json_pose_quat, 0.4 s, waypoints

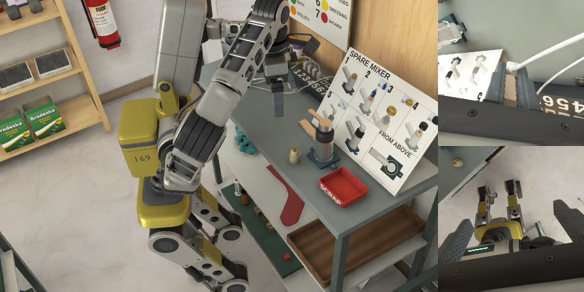R 301 -162 460, 0 0 -100, 0 -100 0, 110. L 430 332 117, 22 -50 -84, 18 86 -47, 15. Base. Camera 203 -975 1085, -4 73 -68, 99 -5 -12
{"right": {"position": [0.301, -0.162, 0.460], "rotation": [0.000, 1.000, 0.000, 0.000], "gripper": 0.110}, "left": {"position": [0.430, 0.332, 0.117], "rotation": [0.132, 0.060, 0.956, -0.254], "gripper": 0.015}, "base": [0.000, 0.000, 0.000]}

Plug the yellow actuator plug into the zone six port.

{"left": {"position": [0.477, 0.355, 0.148], "rotation": [0.036, -0.260, 0.930, -0.256], "gripper": 0.000}}
